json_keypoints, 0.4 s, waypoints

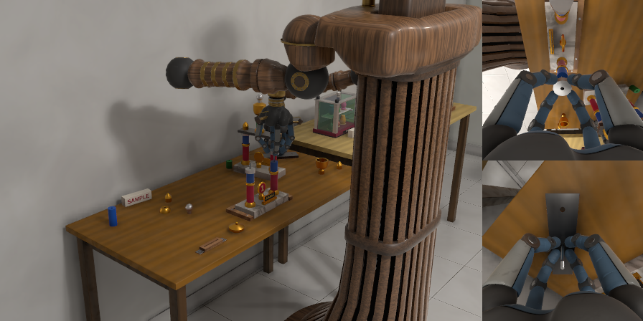R 737 -469 750, 0 0 -100, -10 99 0, 19, tips 0 -19 178, 19 0 179, 0 20 179, -20 0 178. L 445 -74 938, 2 1 -100, 70 71 2, 35, tips 0 27 179, 27 0 179, 0 -28 178, -27 0 179. Base. Camera -878 1619 1713, 62 -70 -36, -75 -66 -1
{"right": {"points": [736.8, -469.0, 869.7, 739.0, -488.4, 749.7, 734.9, -449.3, 749.8], "thumb": [0.0, -19.4, 178.5], "index": [19.5, 0.0, 178.5], "middle": [0.2, 19.6, 178.6], "ring": [-19.9, -0.3, 178.3]}, "left": {"points": [443.3, -75.0, 1058.5, 464.6, -54.0, 939.0, 426.1, -93.1, 937.9], "thumb": [0.0, 26.6, 178.7], "index": [27.4, -0.1, 178.7], "middle": [-0.3, -27.9, 178.5], "ring": [-27.0, 0.2, 178.6]}, "base": [0.0, 0.0, 0.000]}

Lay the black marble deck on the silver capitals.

{"right": {"points": [736.5, -469.2, 869.4, 738.8, -487.7, 749.4, 734.8, -449.9, 749.5], "thumb": [0.0, -18.5, 178.4], "index": [16.4, 0.0, 177.5], "middle": [0.2, 16.5, 177.5], "ring": [-17.9, -0.3, 177.3]}, "left": {"points": [443.4, -74.6, 1042.9, 459.2, -58.7, 923.3, 431.3, -87.1, 922.5], "thumb": [0.0, 24.4, 177.8], "index": [23.1, -0.1, 177.1], "middle": [-0.3, -24.7, 177.3], "ring": [-23.1, 0.1, 177.0]}}
